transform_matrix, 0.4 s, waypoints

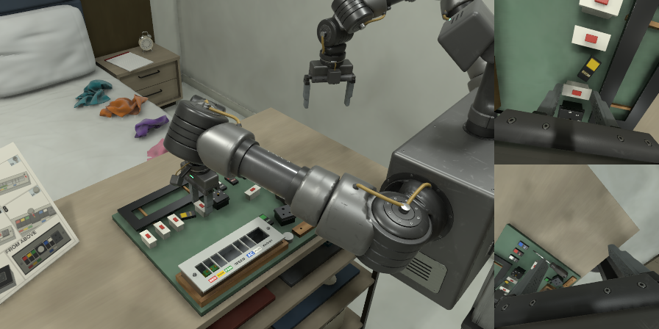R 511 -189 251, 0 0 -100, -62 -78 0, 110. L 612 211 49, 0 0 -100, 100 -7 0, 53. Base. Camera -124 779 848, 57 -58 -59, -71 -70 0
right matrix: 0.783 -0.622 0.000 0.511 -0.622 -0.783 0.004 -0.189 -0.003 -0.003 -1.000 0.251; gripper: 0.110
left matrix: 0.071 0.997 0.000 0.612 0.997 -0.071 -0.001 0.211 -0.001 0.000 -1.000 0.049; gripper: 0.053
base: 0.000 0.000 0.000

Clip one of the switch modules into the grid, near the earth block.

right matrix: 0.783 -0.622 0.000 0.510 -0.622 -0.783 0.004 -0.189 -0.003 -0.003 -1.000 0.251
left matrix: 0.070 0.998 0.000 0.612 0.998 -0.070 -0.001 0.212 -0.001 0.000 -1.000 0.059; gripper: 0.039
